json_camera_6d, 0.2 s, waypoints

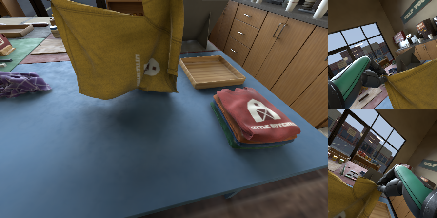R 28 -268 303, -13 5 99, 1 -100 5, 0, tips 14 40 125, 22 52 126, 4 51 126, -12 47 121, -28 49 109. L -284 -281 330, 37 8 92, -18 98 -2, 0, tips 15 -40 125, 23 -51 126, 3 -50 125, -13 -47 122, -28 -48 110. Base. Head -6 30. Camera 376, 3 -70 -71
{"right": {"position": [0.028, -0.268, 0.303], "rotation": [-0.991, -0.017, -0.133, 0.011, -0.999, 0.047], "gripper": 0.000, "thumb": [0.014, 0.040, 0.125], "index": [0.022, 0.052, 0.126], "middle": [0.004, 0.051, 0.126], "ring": [-0.012, 0.047, 0.121], "little": [-0.028, 0.049, 0.109]}, "left": {"position": [-0.284, -0.281, 0.330], "rotation": [0.910, 0.160, -0.382, -0.180, 0.983, -0.017], "gripper": 0.000, "thumb": [0.015, -0.040, 0.125], "index": [0.023, -0.051, 0.126], "middle": [0.003, -0.050, 0.125], "ring": [-0.013, -0.047, 0.122], "little": [-0.028, -0.048, 0.110]}, "base": [0.000, 0.000, 0.000], "head": [-0.105, 0.521]}

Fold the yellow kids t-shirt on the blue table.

{"right": {"position": [0.025, -0.241, 0.304], "rotation": [-0.990, -0.003, -0.139, -0.009, -0.996, 0.090], "gripper": 0.000, "thumb": [0.017, 0.061, 0.117], "index": [0.020, 0.039, 0.121], "middle": [0.004, 0.046, 0.124], "ring": [-0.012, 0.047, 0.121], "little": [-0.028, 0.049, 0.109]}, "left": {"position": [-0.286, -0.255, 0.330], "rotation": [0.910, 0.159, -0.383, -0.197, 0.978, -0.062], "gripper": 0.000, "thumb": [0.017, -0.060, 0.118], "index": [0.020, -0.039, 0.121], "middle": [0.004, -0.044, 0.122], "ring": [-0.013, -0.047, 0.122], "little": [-0.027, -0.049, 0.110]}, "base": [0.000, 0.000, 0.000], "head": [-0.105, 0.521]}
